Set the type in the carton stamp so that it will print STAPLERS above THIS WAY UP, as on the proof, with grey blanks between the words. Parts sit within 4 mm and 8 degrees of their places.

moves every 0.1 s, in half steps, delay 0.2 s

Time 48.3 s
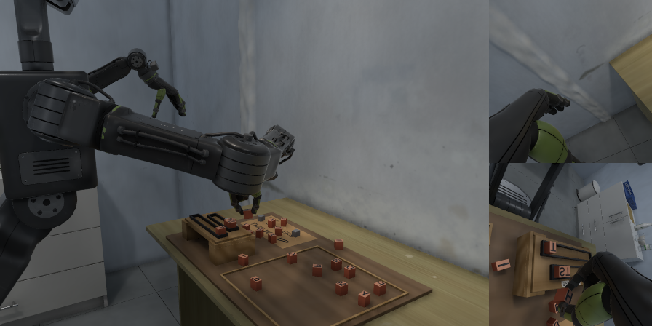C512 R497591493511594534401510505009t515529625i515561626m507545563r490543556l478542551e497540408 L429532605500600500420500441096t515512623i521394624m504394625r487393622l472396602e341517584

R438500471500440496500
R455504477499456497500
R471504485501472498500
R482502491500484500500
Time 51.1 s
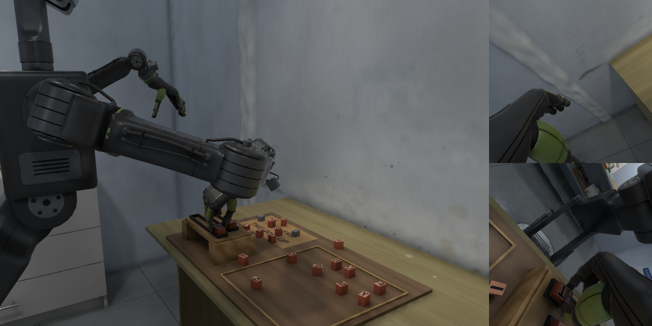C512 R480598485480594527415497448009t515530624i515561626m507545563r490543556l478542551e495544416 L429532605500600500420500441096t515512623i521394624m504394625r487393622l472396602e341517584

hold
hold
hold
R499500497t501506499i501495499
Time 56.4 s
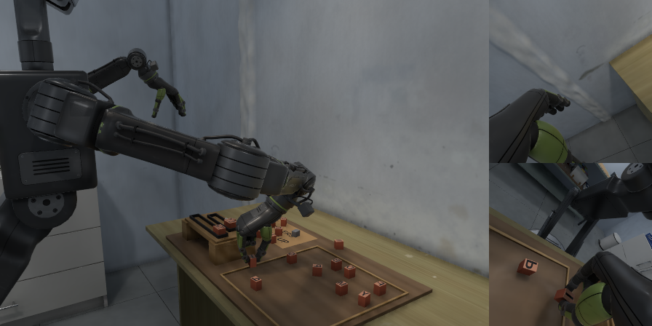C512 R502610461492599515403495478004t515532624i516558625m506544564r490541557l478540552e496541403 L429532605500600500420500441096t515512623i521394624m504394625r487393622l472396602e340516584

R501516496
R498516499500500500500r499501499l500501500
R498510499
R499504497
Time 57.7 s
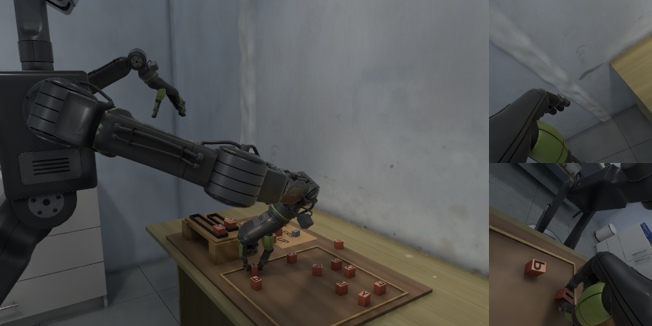C512 R502614460493599516401495484007t515530624i516560626m506545563r489543556l478542551e494543400 L429532605500600500420500441096t515512623i521394624m504394625r487393622l472396602e341516584

R498478499500502500500i500507500m500499507r500498507l500499504
R499480497500506500500m500500506r500499504
R499484497500514500500m500500506l501498504e501488485
R499488497502528501500m500500505r500500502
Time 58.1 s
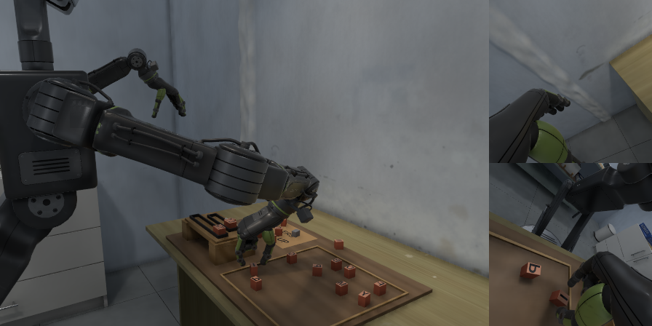C512 R502610460493599516401495484021t515522624i515572626m506544567r490541560l478541554e495541399 L429532605500600500420500441096t515512623i521394624m504394625r487393622l472396602e341516584

R499490497502540501500i500499500m500500502l501499503
R499492497502556501500m500500502r500500502
R499494497502568501500r500500502
R497496497502572501500e478490434
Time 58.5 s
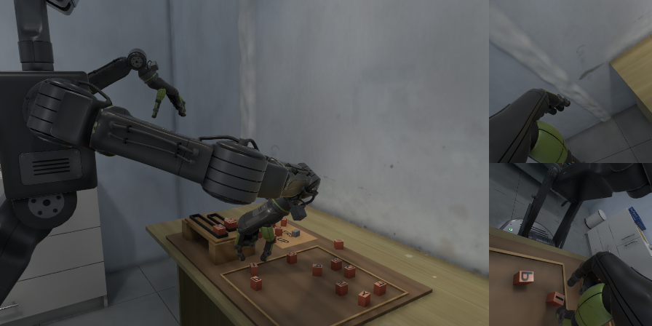C512 R502608460497598517401495509021t515522624i515572626m506543573r490540564l478539558e493540390 L429532605500600500420500441096t515512623i521394624m504394625r487393622l472396602e341517584

R496498499502574501500l500500501
R496498499502574501500
R498498499502572501500
R498500499502572501500
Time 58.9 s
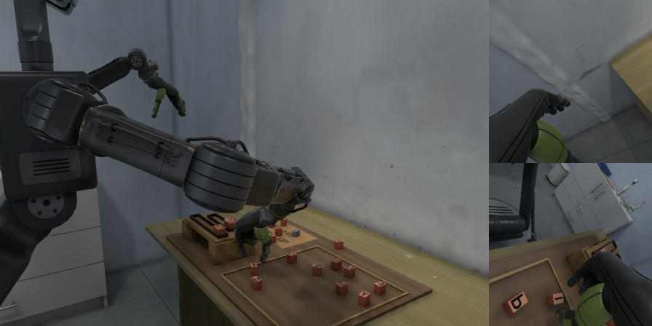C512 R502608459507598516420496560020t515522624i515571626m506543574r490540566l478539560e487537376 L429532605500600500420500441096t515512623i521394624m504394625r487393622l472396602e341517584

R498500499502572501500
R497500501502562501500e486480474
R497500501502548501500
R499498502502532501500
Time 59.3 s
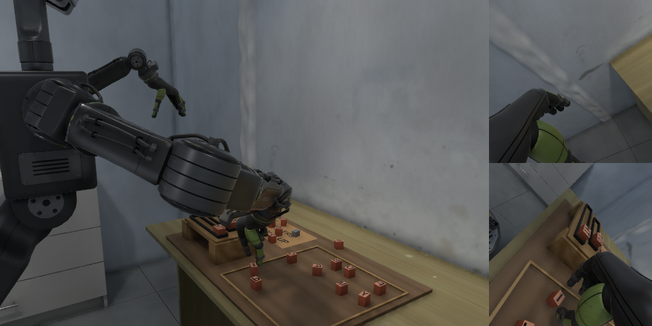C512 R503608459514598511457496590020t515522624i515571626m506543574r490540566l478539560e483535368 L429532605500600500420500441096t515512623i521394624m504394625r487393622l472396602e341517584

R498498499502520501500
hold
hold
hold
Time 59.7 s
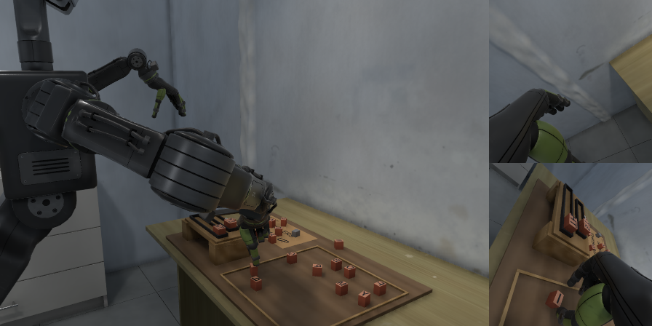C512 R503608460517598508484495599020t515522624i515571626m506543574r490540566l478539560e482533366 L429532605500600500420500441096t515512623i521394624m504394625r487393622l472396602e341517584

R500512500501498498500
R500522500
R498524499500498500500
R499518497t500505500i500494500
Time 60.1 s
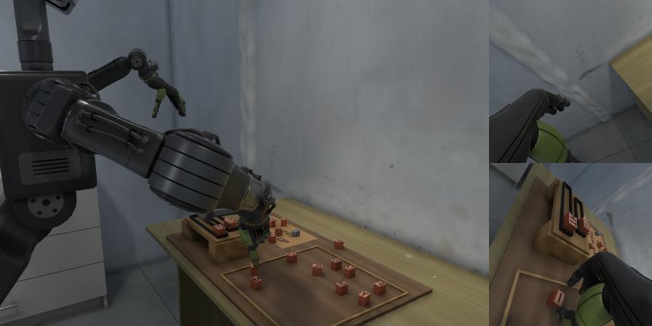C512 R503609460517598508483495598020t515522624i515571626m506543574r490540566l478539560e482533366 L429532605500600500420500441096t515512623i521394624m504394625r487393622l472396602e341517584

R498512499
R500506500i500494500
R501502498t500504500i500494500
R499500497i500494500
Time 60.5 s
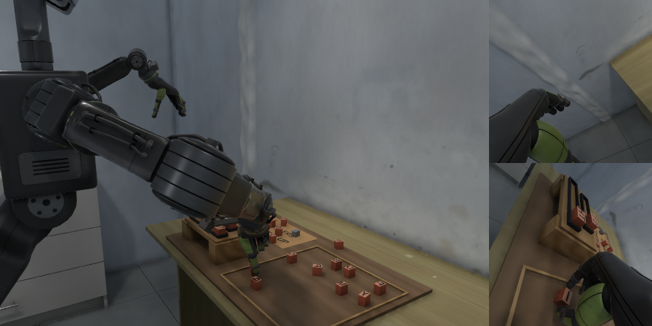C512 R503614460517598508482495598014t515526624i515566626m506543574r490540566l478539560e482535367 L429532605500600500420500441096t515512623i521394624m504394625r487393622l472396602e341517584

Rt500504500i501494500
Rt500501500i500496499
Rt501506498i501493497m500500498r500500499l501500499
Rt501510497i502489496m500500497r500500497l501500497
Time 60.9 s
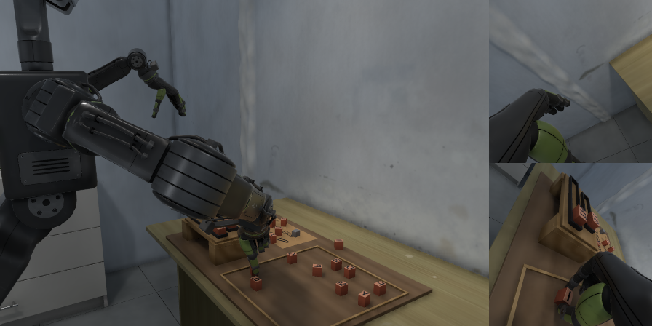C512 R503614460517598508482495598010t515528625i515562626m506543574r490540566l478539560e482535367 L429532605500600500420500441096t515512623i521394624m504394625r487393622l472396602e341517584

R499496497i501491497m500500497
R498484499t501511498m500500497r500500497l501500497
R498468499i501491498m500500497r500500497l501501497
R494458504500506500500m500500497
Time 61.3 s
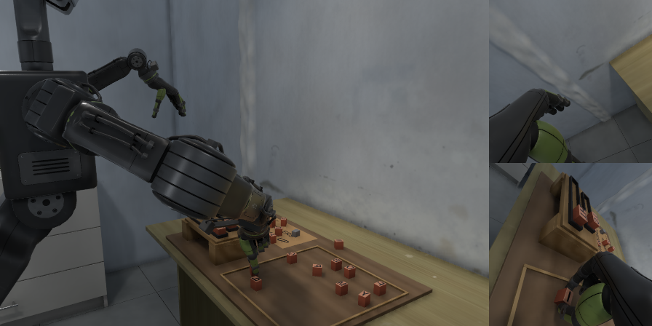C512 R503614460517598508482495598009t515528624i516560625m507544572r490540563l479539557e482535367 L429532605500600500420500441096t515512623i521394624m504394625r487393622l472396602e341517584

R487452512498514499500i502490497m500500497r500500497l500500498
R479448522496524500500t501509497m500500497r500501497l500500498
R470448534493536502500
R462452545491548501500m500500497r500501498l500501498
